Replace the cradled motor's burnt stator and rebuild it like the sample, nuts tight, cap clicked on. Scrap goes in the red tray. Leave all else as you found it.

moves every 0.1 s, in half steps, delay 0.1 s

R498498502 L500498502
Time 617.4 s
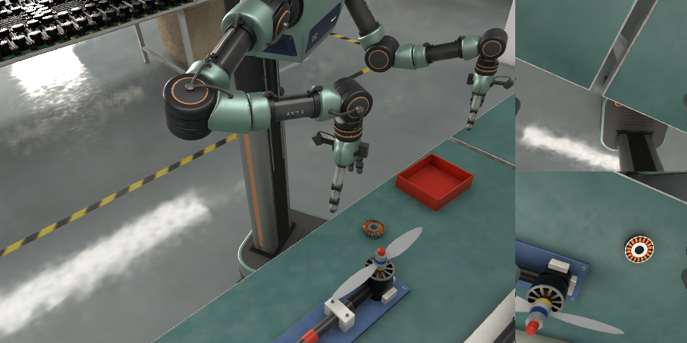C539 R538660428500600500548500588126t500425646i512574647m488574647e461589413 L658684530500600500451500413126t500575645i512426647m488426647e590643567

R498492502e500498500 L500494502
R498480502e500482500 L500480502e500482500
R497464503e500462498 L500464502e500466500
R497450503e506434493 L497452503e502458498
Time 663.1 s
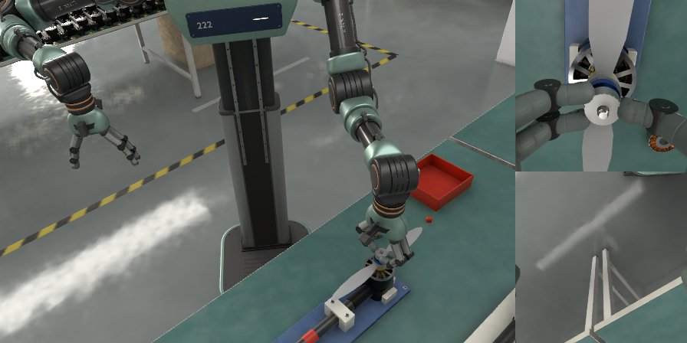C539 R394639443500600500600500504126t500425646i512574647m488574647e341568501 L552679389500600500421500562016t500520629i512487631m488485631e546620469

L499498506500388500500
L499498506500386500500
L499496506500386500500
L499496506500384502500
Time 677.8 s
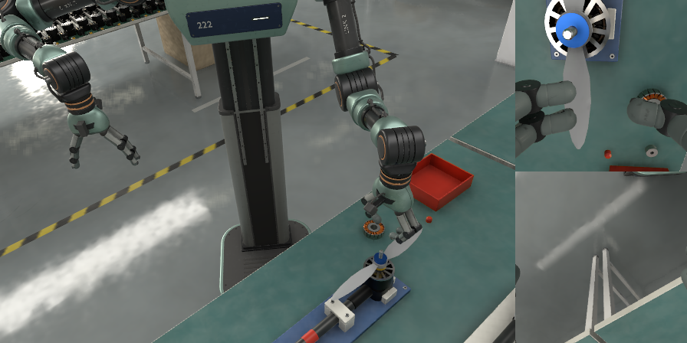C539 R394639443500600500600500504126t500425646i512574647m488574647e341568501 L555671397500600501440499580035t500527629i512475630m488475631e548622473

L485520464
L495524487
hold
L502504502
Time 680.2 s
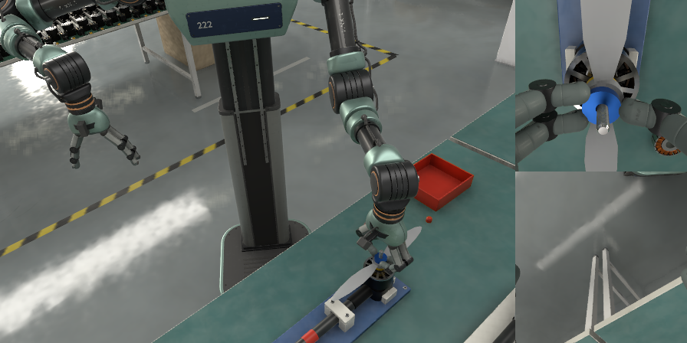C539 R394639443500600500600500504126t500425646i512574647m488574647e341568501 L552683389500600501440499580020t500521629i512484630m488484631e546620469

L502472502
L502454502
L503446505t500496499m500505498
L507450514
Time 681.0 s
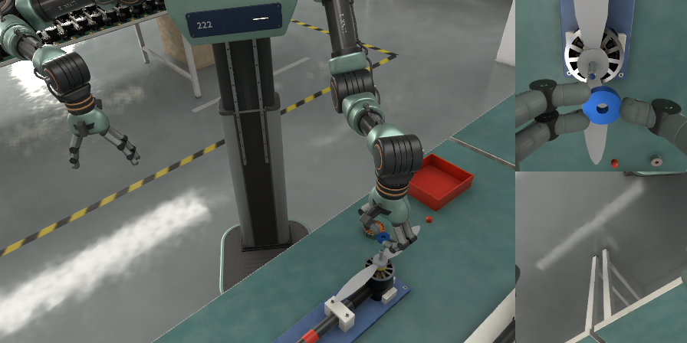C539 R394639443500600500600500504126t500425646i512574647m488574647e341568501 L554670395500600500440500580020t500522629i512485630m488485631e549623474

L531534595
L531542595
L532546591
L530550590
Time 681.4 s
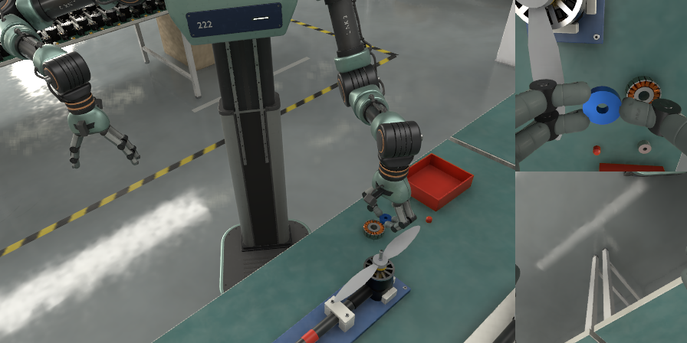C539 R394639443500600500600500504126t500425646i512574647m488574647e341568501 L560677414500600500440500580020t500522629i512485630m488485631e556629493

L528552588
L529556586
L529558586
L527562582
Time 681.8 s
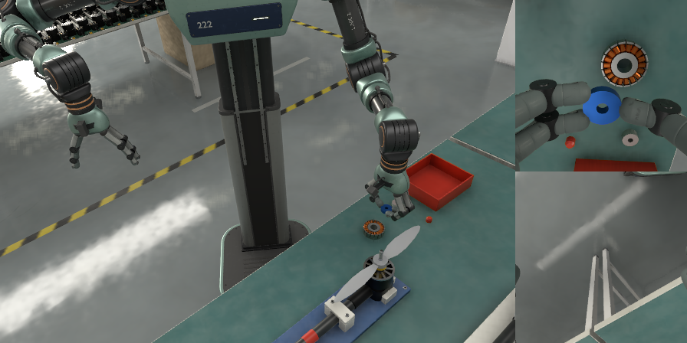C539 R394639443500600500600500504126t500425646i512574647m488574647e341568501 L567690435500600500440500580020t500522629i512485630m488485631e567628516

L526566577
L521570566
L517570553
L510558531
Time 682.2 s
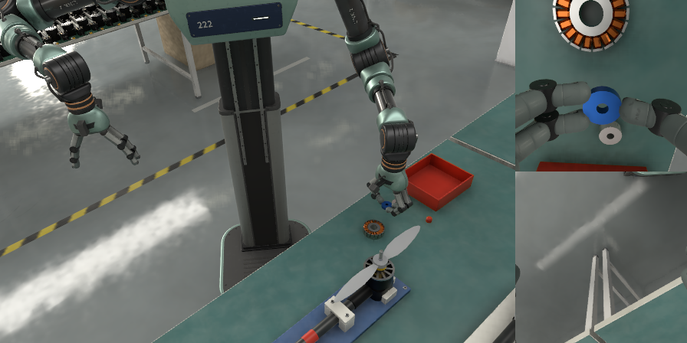C539 R394639443500600500600500504126t500425646i512574647m488574647e341568501 L572704450500600500440499580020t500522629i512485630m488485631e569625527

L504540511
L500522500
L500510500
L500504502
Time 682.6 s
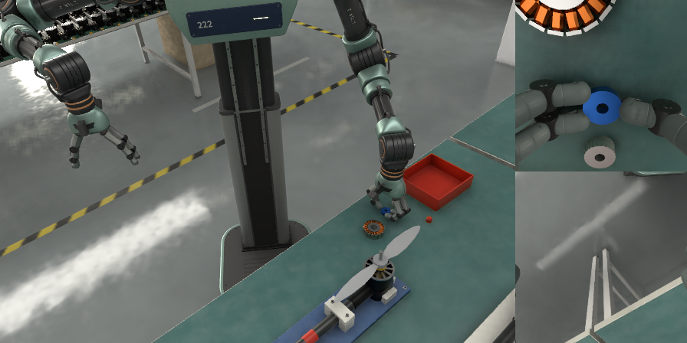C539 R394639443500600500600500504126t500425646i512574647m488574647e341568501 L573712452500600500440499580020t500522629i512485630m488485631e567626527

hold
hold
Lt500497499i500502499m500502499
L502500502500502500500t500501500i500501500m500501500
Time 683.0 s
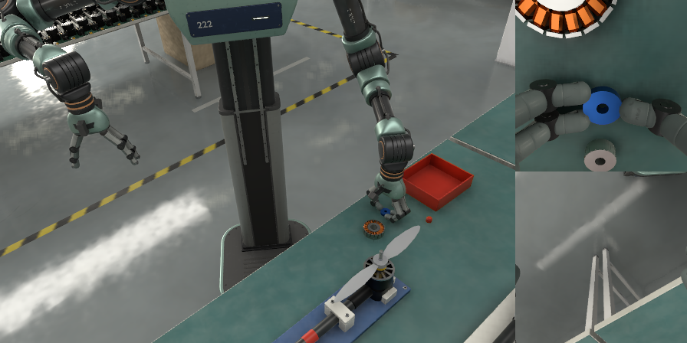C539 R394639443500600500600500504126t500425646i512574647m488574647e341568501 L573712452500600500440500580020t500522629i512485630m488485631e567626526

Lt500502500i500498500m500498500
Lt500503500i500497500m500497500
L500498502t500504500i500495500m500495500
L500494502t500499500i500499500m500499500
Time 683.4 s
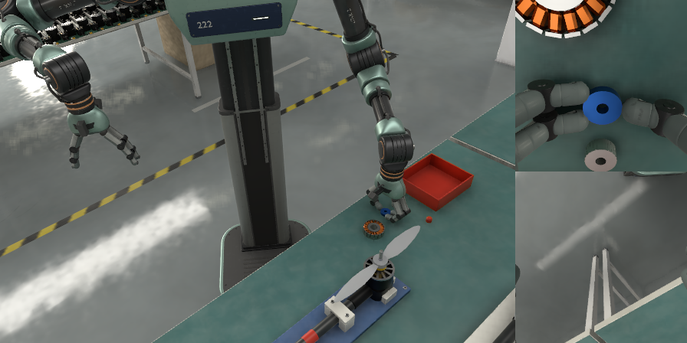C539 R394639443500600500600500504126t500425646i512574647m488574647e341568501 L573712452500600500441500581023t500524629i512483630m488483630e567626527

L500482502t500507500i500491500m500490500
L500466500500498500500t500504500i500491500
L496442489i500492500
L493420476
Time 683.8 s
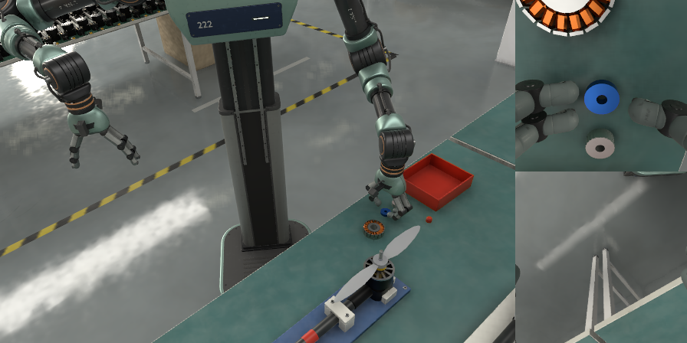C539 R394639443500600500600500504126t500425646i512574647m488574647e341568501 L572705451500600500440500580038t500529629i512474630m488474631e569625528

L487412456
L482416439
L477424426t500499500
L473430418
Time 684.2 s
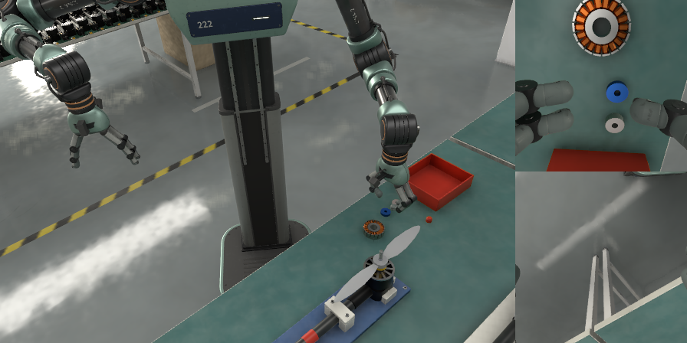C539 R394638443500600500600500504126t500425646i512574647m488574647e341568501 L568688439500600500440500580039t500529629i512473631m488473631e570626519

L471440416
L471444414
L471450408
L467456405
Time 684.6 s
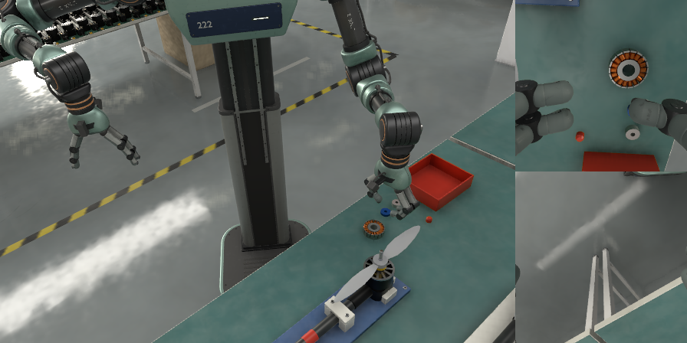C539 R394639443500600500600500504126t500425646i512574647m488574647e341568501 L562676420500600500440500580039t500528629i512473631m488473631e560629499

L467464405500498500500
L468468401
L469482405
L472496412
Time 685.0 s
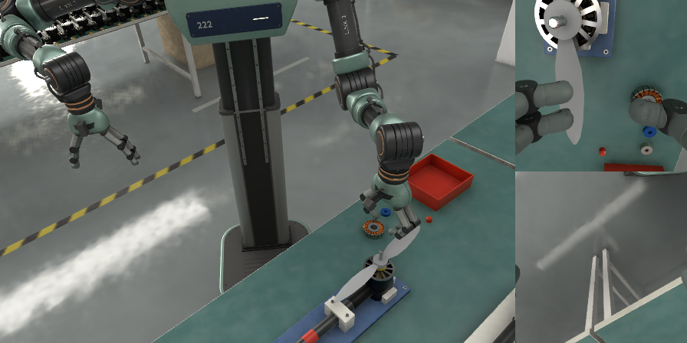C539 R394639443500600500600500504126t500425646i512574647m488574647e341568501 L555670400500600501440499580039t500528629i512473631m488473631e550624478

L479514436
L490528463
L497536487
L500532498
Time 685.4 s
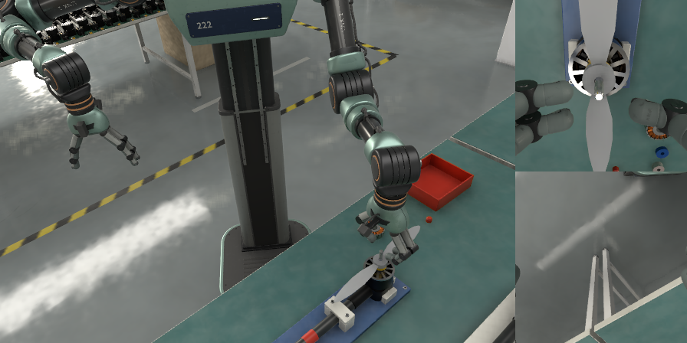C539 R394639443500600500600500504126t500425646i512574647m488574647e341568501 L552675389500600501440499580039t500528629i512473631m488473631e546620469

L502520502
hold
hold
hold
L501512504500494500500
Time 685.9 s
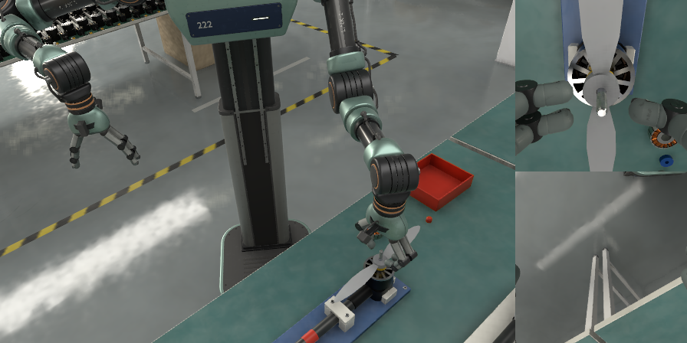C539 R394639443500600500600500504126t500425646i512574647m488574647e341568501 L552678389500600500440500580039t500528629i512473631m488473631e546620469

L503526505500488500500
L503536505500494500500
L502532502498502500500t500496500i500504500m500504500
L500518500t500495500i500505500m500505500
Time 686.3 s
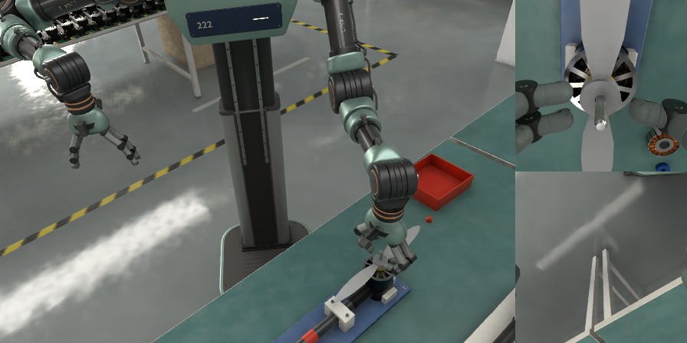C539 R394639443500600500600500504126t500425646i512574647m488574647e341568501 L552684390500600501436500577038t500528629i512473631m488473631e546620469

hold
L502498502500498500500t500497500i500505500m500505500
Li500505500m500505500
L502498502500498500500t500498500i500505500m500505500
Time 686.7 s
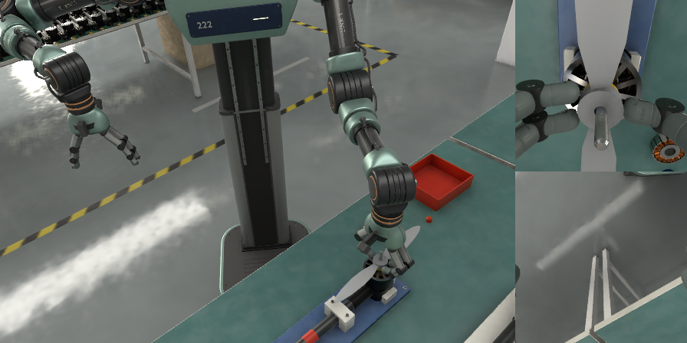C539 R394639443500600500600500504126t500425646i512574647m488574647e341568501 L552685389500600500437500577029t500524629i512478630m488477630e546620469

Lt500499500i500505500m500505500
L502498502500498502500t500501500i500501500m500501500
Lt500498499i500502499m500501499
L502500502500498500500t500495497i500503498m500503498
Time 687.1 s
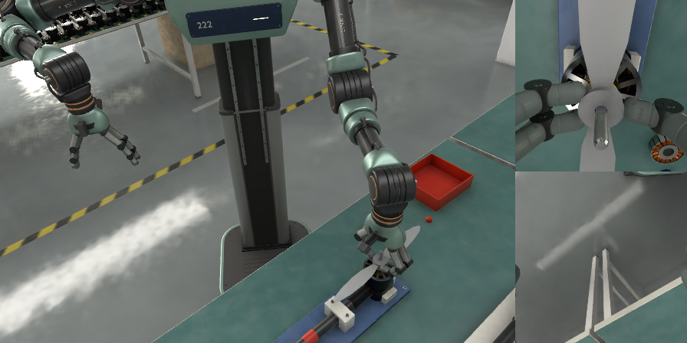C539 R394639443500600500600500504126t500425646i512574647m488574647e341568501 L552685390500600500436500577025t500524630i512481631m488482631e546620469

Lt500492496i500505497m500505497
hold
Lt500493498i500506498m500506498
L502496502
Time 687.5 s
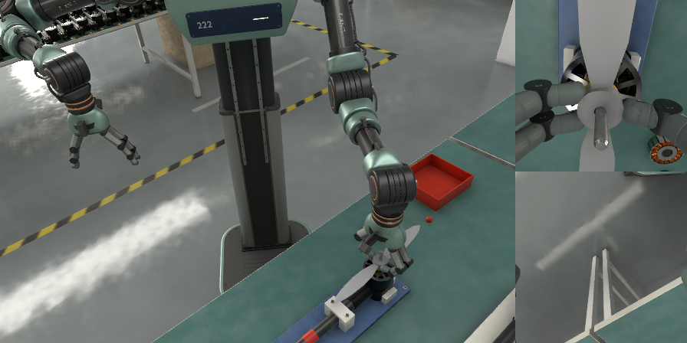C539 R394639443500600500600500504126t500425646i512574647m488574647e341568501 L552686390500600500435500576023t500522628i512482630m488482630e546620469

L502486502
L502474502
L502458502
L502448502
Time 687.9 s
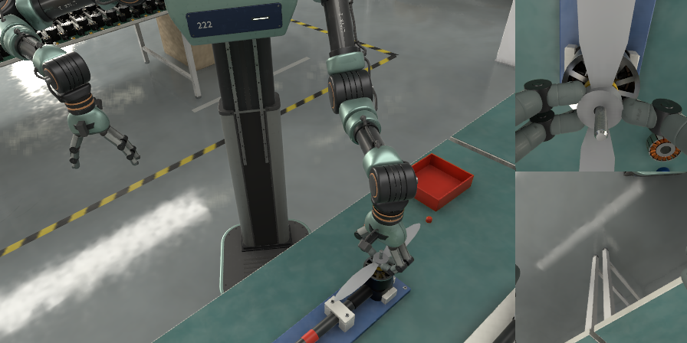C539 R394639443500600500600500504126t500425646i512574647m488574647e341568501 L552682390500600500435500576023t500522629i512482631m488482631e546620469

L503446503
L509446506
L529454516500502500500
L553464530
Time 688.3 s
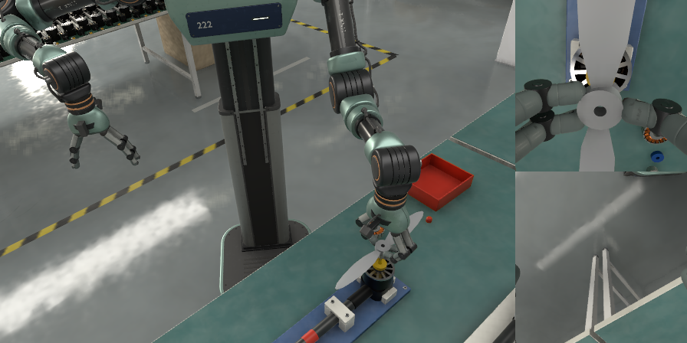C539 R394639443500600500600500504126t500425646i512574647m488574647e341568501 L552672390500600500435500576023t500522629i512482631m488482631e547620469

L575478543500502500500
L588490549500502500500
L593502553
L591512550500502500500
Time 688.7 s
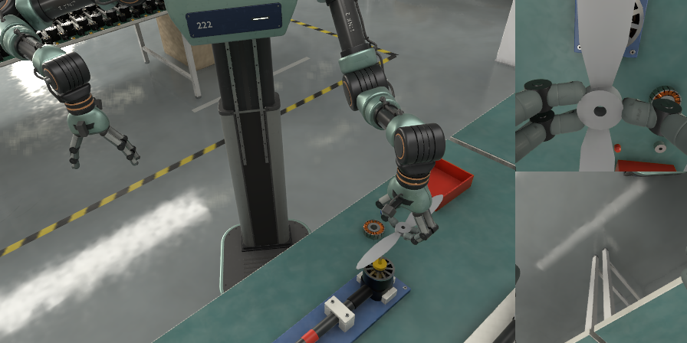C539 R394639443500600500600500504126t500425646i512574647m488574647e341568501 L568667399500600500436500577023t500522629i512482631m488482631e563622479

L590524550500504500500
L586534549
L580548546502502500500
L573558542500502500500i500507497
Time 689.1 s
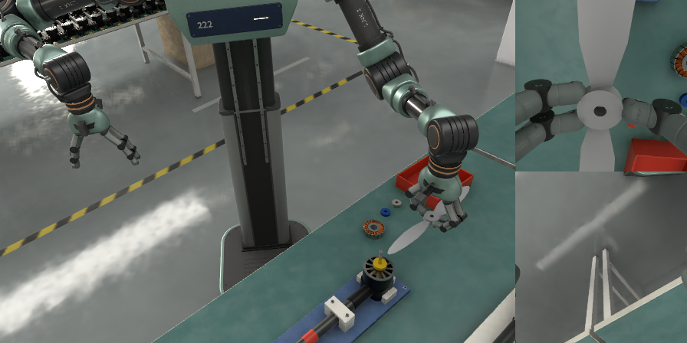C539 R394639443500600500600500504126t500425646i512574647m488574647e341568501 L585672407500600500438500578023t500522629i512482631m488482631e574620486

L565572539500502500500
L553580532
L542590525500502500500
L531592517
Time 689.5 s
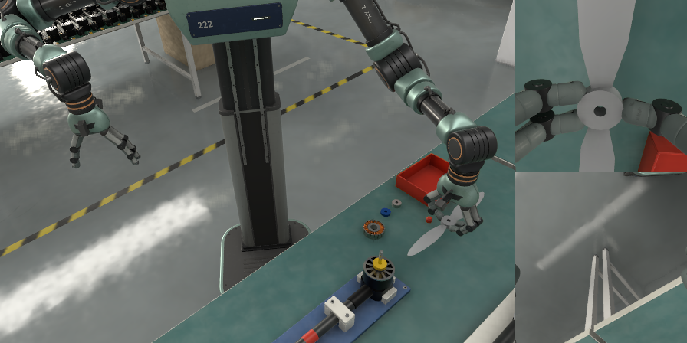C539 R394639443500600500600500504126t500425646i512574647m488574647e341568501 L598687415500600501439499579023t500522629i512482631m488482631e580618492

L518590510498502500500
L509584508
L503562505
L502538502500502498500
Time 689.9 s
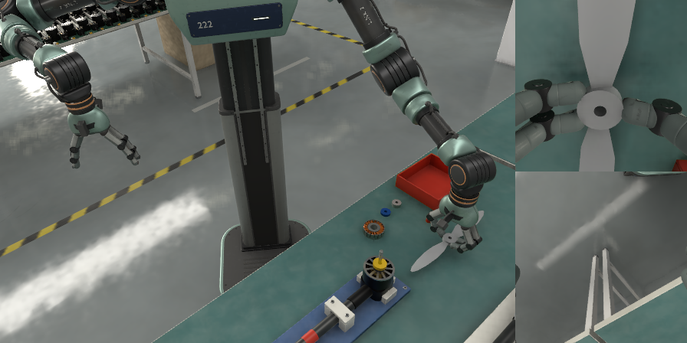C539 R394639443500600500600500504126t500425646i512574647m488574647e341568501 L603706418499600500440499580023t500522629i512482631m488482631e576619486

L500518502
L500508502
L500502502498500500500
hold
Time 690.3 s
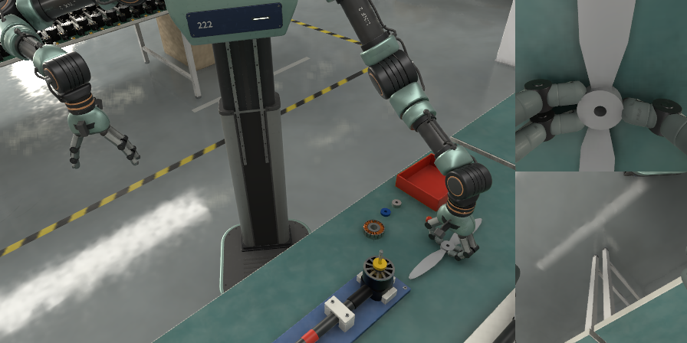C539 R394639443500600500600500504126t500425646i512574647m488574647e341568501 L603712418500600501441500580023t500522629i512482631m488482631e574618483

hold
hold
Lt500497499i500504498m500503499
Lt500499500i500501500m500501500
L500500502500502500500t500502500i500498500m500498500
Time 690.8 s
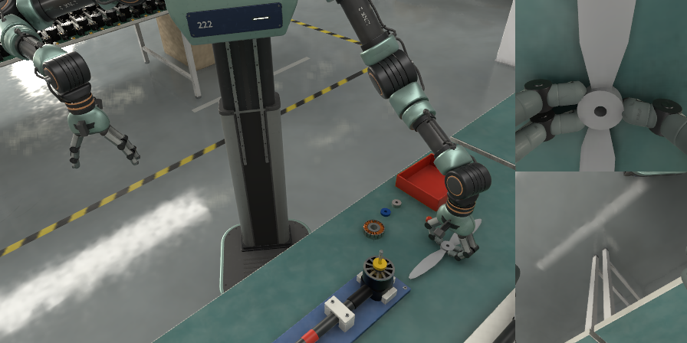C539 R394639443500600500600500504126t500425646i512574647m488574647e341568501 L603712418500600500441500580023t500522629i512482631m488482631e574618483

Lt500503500i500497500m500497500
L500498502t500504500i500495500m500495500
L502494500t500507501i500491500m500491500
L502482500t500505500
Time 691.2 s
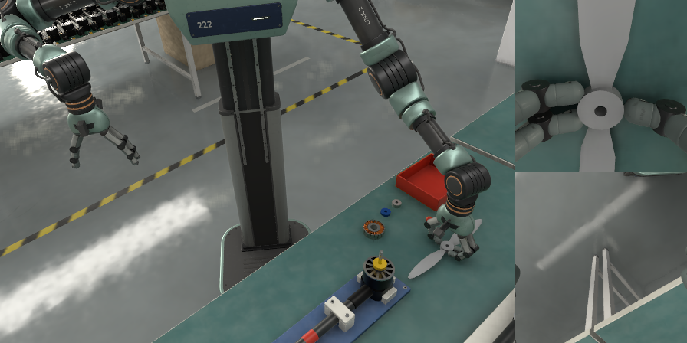C539 R394639443500600500600500504126t500425646i512574647m488574647e341568501 L603712418500600500441500581028t500525629i512479630m488479631e574619483

L500468500500498500500t500502500i500495500m500495500
L486450497
L472436488t500501500i500501500m500501500
L454428478t500498500
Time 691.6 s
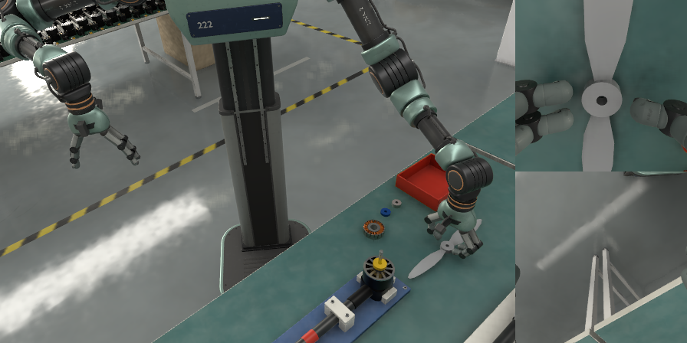C539 R394639443500600500600500504126t500425646i512574647m488574647e341568501 L602706417500600500441500580040t500529629i512472631m488472631e576619487

L439430469
L428432462t500498500
L425438459
L421442457
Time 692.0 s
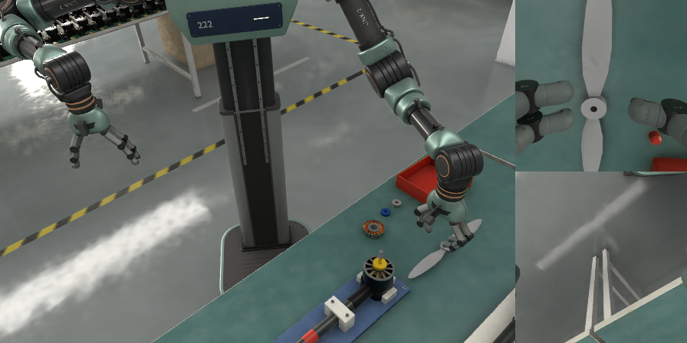C539 R394639443500600500600500504126t500425646i512574647m488574647e341568501 L589690410500600500441500580037t500528629i512473631m488473631e571622486

L421444457
L419448458
L419452458
L417456456
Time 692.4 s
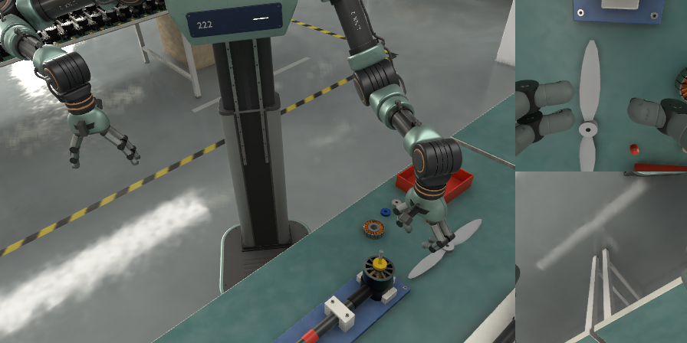C539 R394639443500600500600500504126t500425646i512574647m488574647e341568501 L572679400500600500441500580037t500528629i512473631m488473631e560623479

L417460456
L428474462
L441488469
L465512482
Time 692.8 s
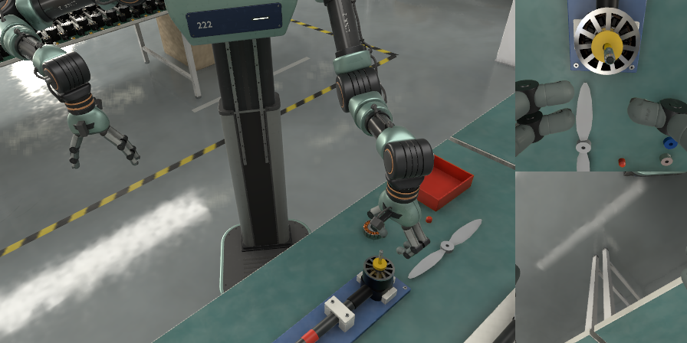C539 R394639443500600500600500504126t500425646i512574647m488574647e341568501 L557673392500600500441500580037t500528629i512473631m488473631e550621472

L485530495
L498536502
L502528502
L503518503
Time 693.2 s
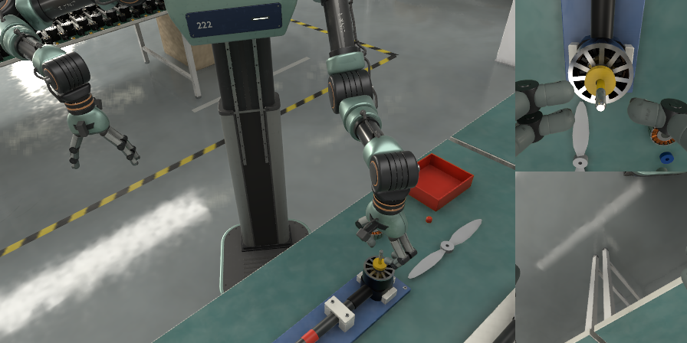C539 R394639443500600500600500504126t500425646i512574647m488574647e341568501 L552678390500600500440500580037t500528629i512473631m488473631e546620469

hold
hold
hold
L502512502
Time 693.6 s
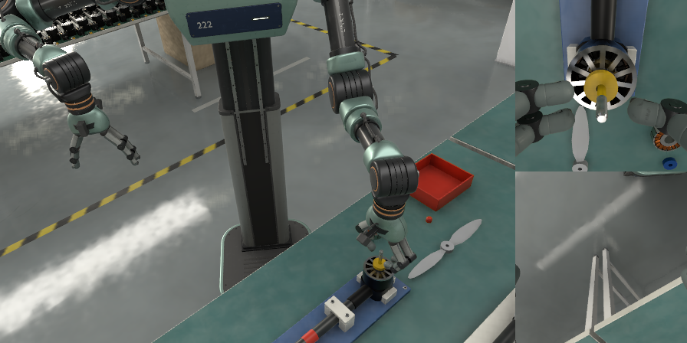C539 R394639443500600500600500504126t500425646i512574647m488574647e341568501 L552680389500600500441500580037t500528629i512473631m488473631e546620469

L502526502
L500534502500504500500
L500532502500506500500t500497500i500504500m500504500
L502520502t500496500i500505500m500505500
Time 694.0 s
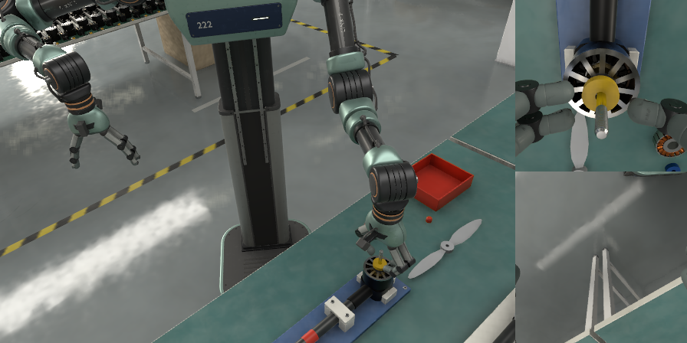C539 R394639443500600500600500504126t500425646i512574647m488574647e341568501 L552686390500600500442500581037t500528629i512474631m488474631e546620469

Lt500496500i500505500m500505500
L502498502500498502500t500497500i500505500m500505500
Lt500497500i500505500m500505500
L502498502500498500500i500505500m500505500
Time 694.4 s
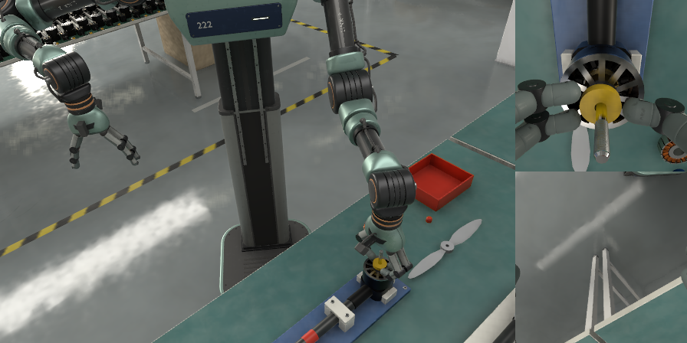C539 R394639443500600500600500504126t500425646i512574647m488574647e341568501 L552687390500600500442500582028t500524630i512479631m488479631e546620469

L502498502500498500500t500497500i500505500m500505500
L500498502500498500500t500501500i500499500m500505500
L502498500500498500500t500499499i500501499m500501499
Lt500497497i500503498m500502498
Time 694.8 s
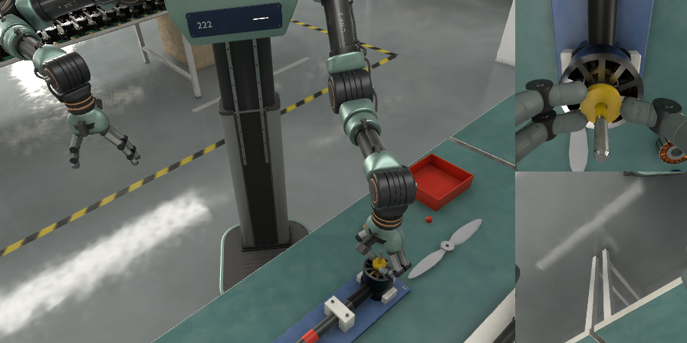C539 R394639443500600500600500504126t500425646i512574647m488574647e341568501 L552687390500600500441500581023t500522630i512482631m488483631e546620468

L502500502t500495497
Lt500497498
Lt500497499
hold
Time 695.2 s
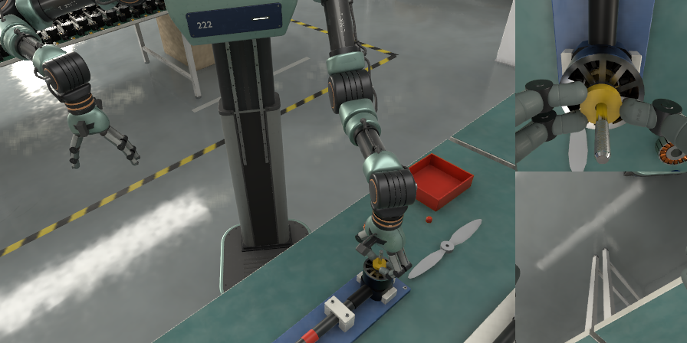C539 R394639443500600500600500504126t500425646i512574647m488574647e341568501 L552687389500600501441499581022t500522629i512482630m488483630e546620468

L502496502t500496499i500504499m500504499
L502484502
L502470502
L502456502
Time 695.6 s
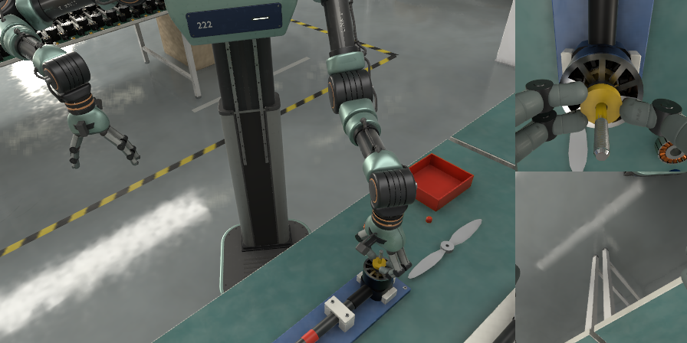C539 R394639443500600500600500504126t500425646i512574647m488574647e341568501 L552685389500600500441500581022t500522629i512483630m488483630e546620469

L502448502
L502442502
L503444505
L514462519
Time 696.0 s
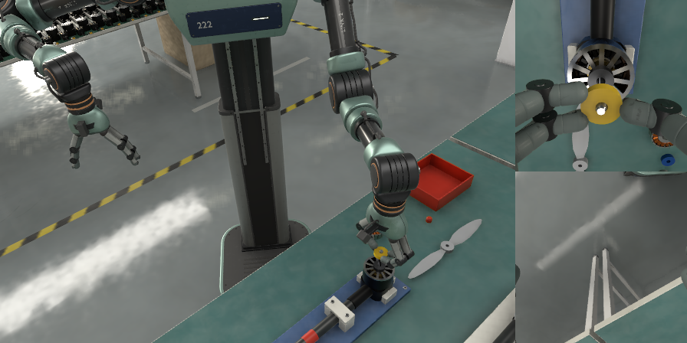C539 R394639443500600500600500504126t500425646i512574647m488574647e341568501 L552675390500600500441500581022t500522629i512483630m488483631e546620469

L529486537
L547510557
L560526574
L564538581
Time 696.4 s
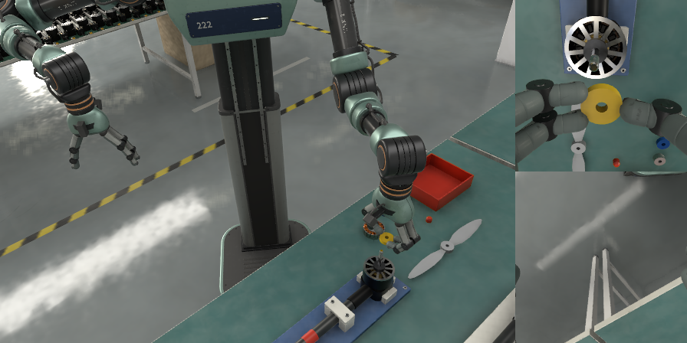C539 R394639443500600500600500504126t500425646i512574647m488574647e341568501 L559673398500600500441500581022t500522629i512483630m488483631e554624479

L564544581
L563548579
L561552579
L560554574
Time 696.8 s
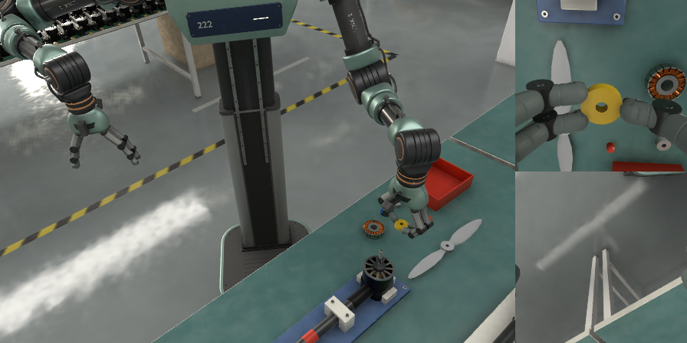C539 R394639443500600500600500504126t500425646i512574647m488574647e341568501 L572683415500600500441500581022t500522629i512483630m488483631e567626496

L558558574
L558562574
L555566569
L547570559498498500500
